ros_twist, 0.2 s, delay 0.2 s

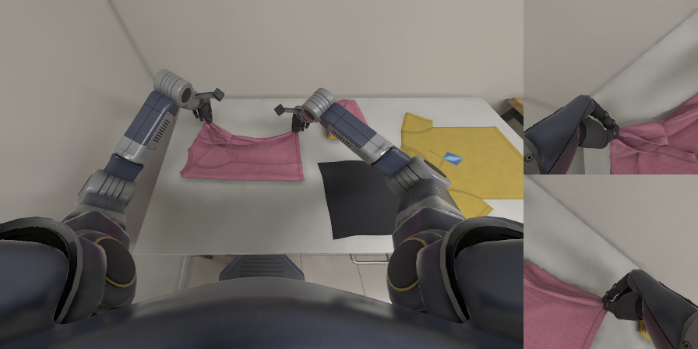R 615 -140 880, 0 0 -100, 100 0 0, 0, tips 16 44 125, 24 54 127, 2 48 125, -13 47 122, -28 49 109. L 619 204 929, 1 0 -100, -100 0 -1, 0, tips 15 -41 125, 21 -47 125, 8 -50 127, -12 -47 121, -27 -49 109. Base. Head 0 60. Camera 100 0 1407, 50 0 -87, 0 -100 0

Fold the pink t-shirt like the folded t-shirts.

right_twist: {linear: {x: 0.050, y: -0.013, z: -0.018}, angular: {x: 0.00, y: 0.00, z: 0.00}}
right_gripper: {position: 0.000}
right_thumb: {thumb_x: 0.000, thumb_y: 0.000, thumb_z: 0.000}
right_index: {index_x: 0.000, index_y: 0.000, index_z: 0.000}
right_middle: {middle_x: 0.000, middle_y: 0.000, middle_z: 0.000}
right_ring: {ring_x: 0.000, ring_y: 0.000, ring_z: 0.000}
right_little: {little_x: 0.000, little_y: 0.000, little_z: 0.000}
left_twist: {linear: {x: 0.083, y: 0.014, z: -0.032}, angular: {x: -0.01, y: -0.08, z: 0.04}}
left_gripper: {position: 0.000}
left_thumb: {thumb_x: 0.000, thumb_y: 0.000, thumb_z: 0.000}
left_index: {index_x: 0.000, index_y: 0.000, index_z: 0.000}
left_middle: {middle_x: 0.000, middle_y: 0.000, middle_z: 0.000}
left_ring: {ring_x: 0.000, ring_y: 0.000, ring_z: 0.000}
left_little: {little_x: 0.000, little_y: 0.000, little_z: 0.000}
cmd_vel: {linear: {x: 0.000, y: 0.000}, angular: {z: 0.00}}
head: {pan: 0.00, tilt: 0.00}
